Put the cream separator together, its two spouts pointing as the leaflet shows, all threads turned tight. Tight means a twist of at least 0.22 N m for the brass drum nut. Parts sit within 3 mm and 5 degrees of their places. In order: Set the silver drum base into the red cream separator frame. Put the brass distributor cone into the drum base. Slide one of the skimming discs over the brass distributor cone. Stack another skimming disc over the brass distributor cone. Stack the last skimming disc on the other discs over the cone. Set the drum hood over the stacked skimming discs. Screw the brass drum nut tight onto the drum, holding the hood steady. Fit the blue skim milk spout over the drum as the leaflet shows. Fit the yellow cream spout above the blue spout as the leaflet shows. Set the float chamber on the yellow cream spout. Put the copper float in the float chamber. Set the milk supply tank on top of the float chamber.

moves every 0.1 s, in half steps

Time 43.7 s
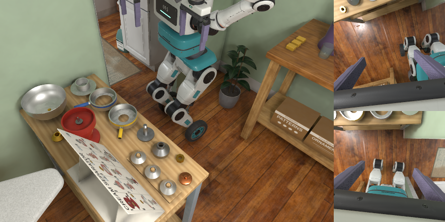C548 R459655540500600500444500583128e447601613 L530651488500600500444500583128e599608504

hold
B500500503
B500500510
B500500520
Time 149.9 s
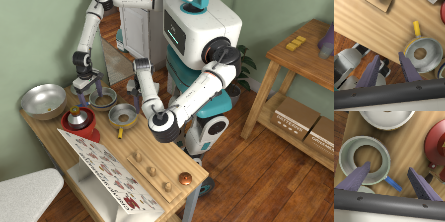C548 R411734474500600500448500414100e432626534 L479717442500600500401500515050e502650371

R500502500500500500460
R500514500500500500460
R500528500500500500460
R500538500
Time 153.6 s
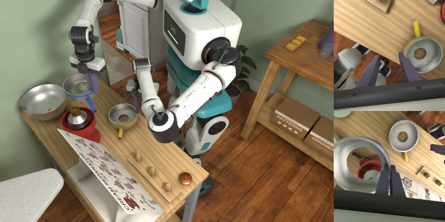C548 R429686443500600500595500468004e436610518 L479717442500600500401500515050e502650371

R499496488500436500500
R495496489500438500500
R490496488501438502500
R486498487501436502500e503504489
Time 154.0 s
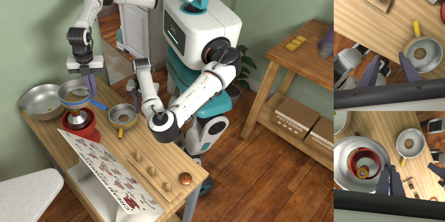C548 R427685440500600500599500517004e437612515 L479717442500600500401500515050e502650371

R482500486500438500500e504504484
R477504486500440500500
R480512487499452502500
R485516492499468502500
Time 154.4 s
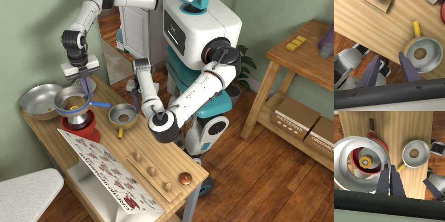C548 R423687438500600500584500554004e437614511 L479717442500600500401500515050e502650371

R493512496500484500500
R498504499500494500500
hold
hold
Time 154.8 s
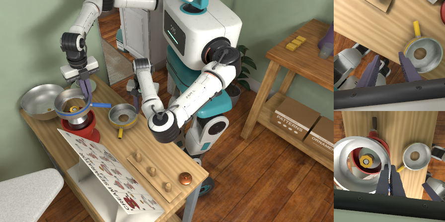C548 R422688437500600501581500559004e437615510 L479717442500600500401500515050e502650371

R498508501498504501500
R498518501498506501500
R500532500
R500542500
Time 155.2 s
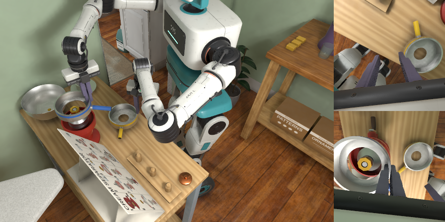C548 R422694437500600500583500556004e437617511 L479717442500600500401500515050e502650371

R499546498
R500548500
R500546500
R500544500
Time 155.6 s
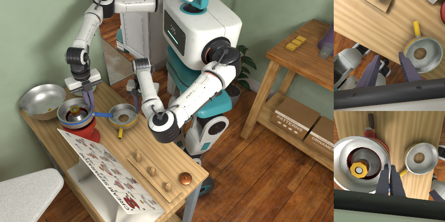C548 R422705437500600500583500556004e436623510 L479717442500600500401500515050e502650371

R499534498
R500522500
R500508500
R500502500
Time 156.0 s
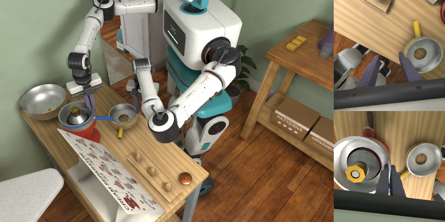C548 R422709437500600500583500556004e436626510 L479717442500600500401500515050e502650371

hold
hold
R500502500500500500520
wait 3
R500500500
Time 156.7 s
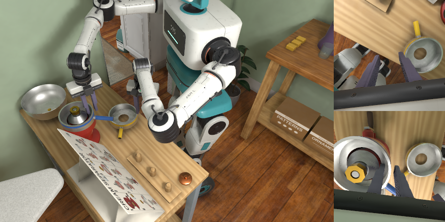C548 R422709437500600500583500556024e436626510 L479717442500600500401500515050e502650371

hold
hold
hold
R501476502 L500500500500500500482
R499452504
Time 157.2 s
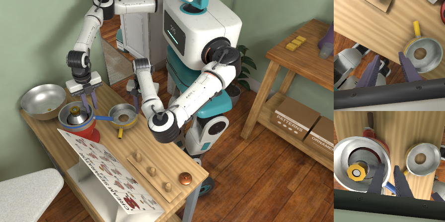C548 R422705437500600500583500556024e436625510 L479717442500600500401500515050e502650371

R494442510
R491446519502500499500
R486464531
R480488547502500501500
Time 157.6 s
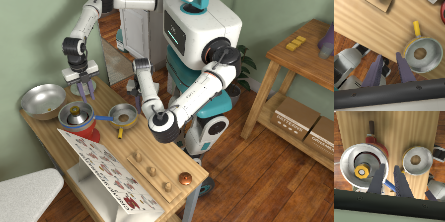C548 R419696443499600500583500556024e435619515 L479717442500600500401500515031e502650371

R471512566505498503500
R464530581505498503500 L497500503
R462538585505500503500e490504561 L481506507
R462540585505500503500 L461512515
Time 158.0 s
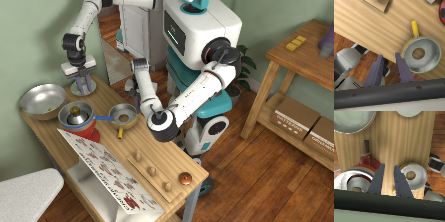C548 R412702461497600504582501557024e433620528 L476718444500600500401500515032e501651372

R462542585505498503500 L437518526
R462544585505498503500 L420522535
R460542586505500503500 L415524536
R462542585505500503500 L413524537
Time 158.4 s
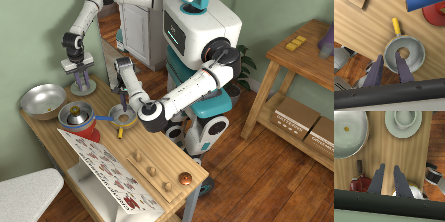C548 R403712480495600507582500558024e432623541 L459723451501600500401501515032e493652382

R462542585505500505500 L413524537
R462540585505498505500 L413526537
R462542587505498503500 L416530534
R461542584505500503500 L422534532
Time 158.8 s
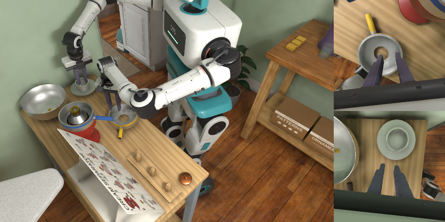C548 R394721499492599511581500559024e433627553 L440729459501600500401501515032e485653397

R462546581505500503500e506514529 L442532524501500502500
R467548574505500503500 L464528514
R476540555503500503500 L483516507
R486532533503498503500 L495506504
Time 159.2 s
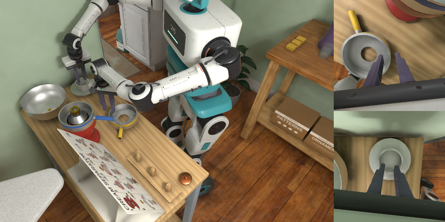C548 R388731514490599513581500559024e435631558 L434734462501600500401501515032e483655407

R494518516
hold
hold
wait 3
R499500498
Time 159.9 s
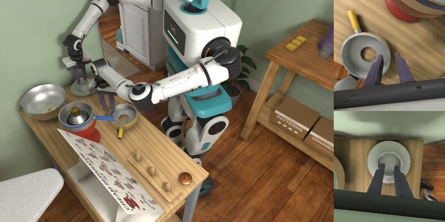C548 R388732515489598514581500559024e435632559 L434734462500600500401500515032e483655406

hold
hold
hold
L499514498
L499528498
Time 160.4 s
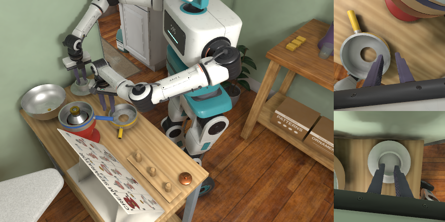C548 R388732514489598514581500559024e435632559 L433735461500600500401500515032e483656407

L500538500
L501540502
L500532500
L500520500
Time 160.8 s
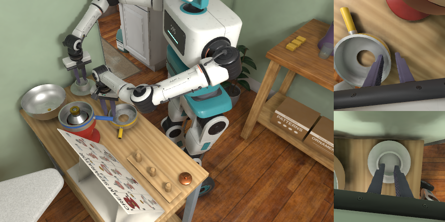C548 R388732514489598514581500559024e435632559 L434743461500600500401500515032e484659409

L500510500
hold
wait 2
L500500500500500500468
hold
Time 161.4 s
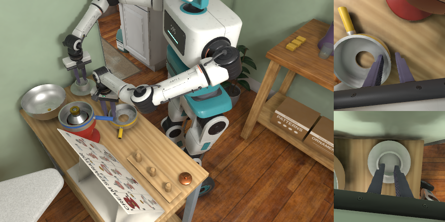C548 R388732515489598514581500559024e435632559 L434745461500600500401500515032e484660409

hold
hold
hold
hold
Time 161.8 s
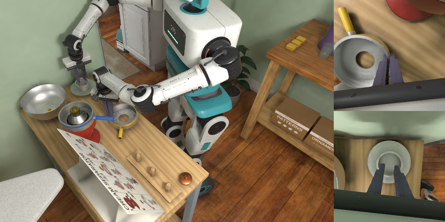C548 R388732514489598514581500559024e435632559 L434745461500600500401500515005e484660409

hold
hold
R500500500500500500540 L511480495
R500500500500500500540 L520458490
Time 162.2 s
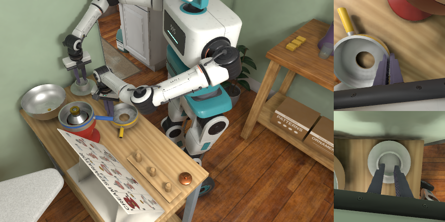C548 R388733515490598514581500559024e435632559 L435742461499600500401499515005e485659407

R500498500500500500540 L515436486500496500500
R500500500500500500540 L508420483499490498500
R500500500500500500540 L494414472499474498500e498468471
R500500500500500500540 L480414460499458498500
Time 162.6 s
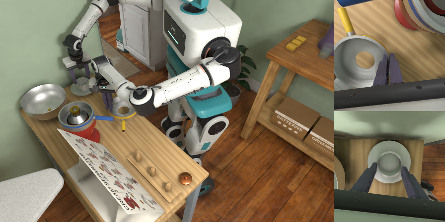C548 R388732515490598514581500559064e435632559 L436726457499600500400499505005e484652399

R499500498500500500535 L475414449501446498500
L476414444499438498500
R500500500 L480416441499434498500
L482418443500434500500
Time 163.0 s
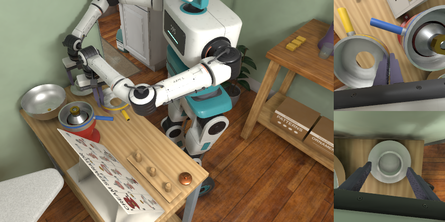C548 R388732514490598514581500559100e435632558 L430705443500600501412500453005e485644392

L487426446500434500500
L492438448498434499500
L497456451499434498500
L498470457500436500500
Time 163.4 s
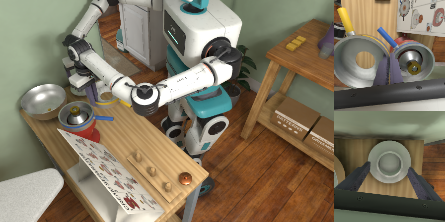C548 R388732514490598514581500559099e435632559 L429693432500600500446500416005e487638387

L501480460499436498500
L503484466499434498500
L504486470499434498500
L506486476500434500500e513488480
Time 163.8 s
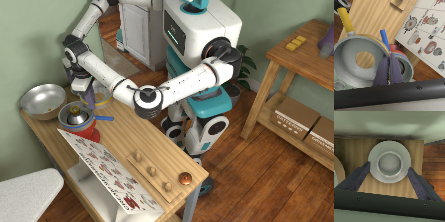C548 R388732514490598514581500559099e435632559 L429690425500600500488500401005e489637383

L507488479500434500500e510484483
L506490484500434500500e507488488
L504492491502434499500
L501492496502436499500
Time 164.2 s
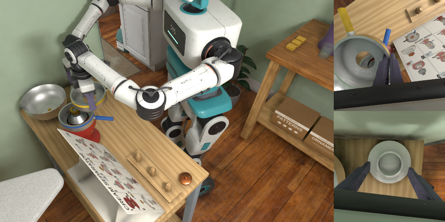C548 R388732514490598514581500559099e435632559 L430687421500600500544500410005e491634379

L500492500499436498500
L497492503500434500500
L493494506500434500500
L490494509500434500500e496486507
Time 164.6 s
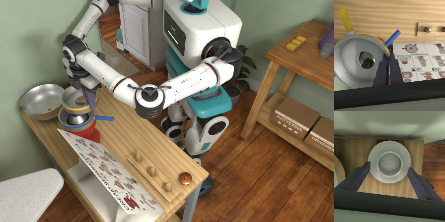C548 R388732514490598514581500559099e435632559 L430686422501600500579500438005e490634381

L485496513500434500500e491480513
L483500515501438502500
L485510513501450502500
L486516508501464502500
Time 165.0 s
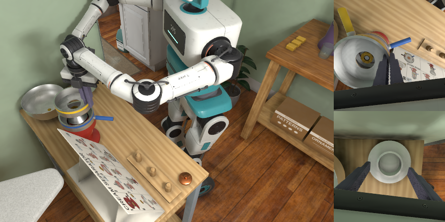C548 R388733514490598514581500559099e435632558 L426687425500600500598500480005e488632384

L493512506500482500500
L497504503501494502500
hold
hold
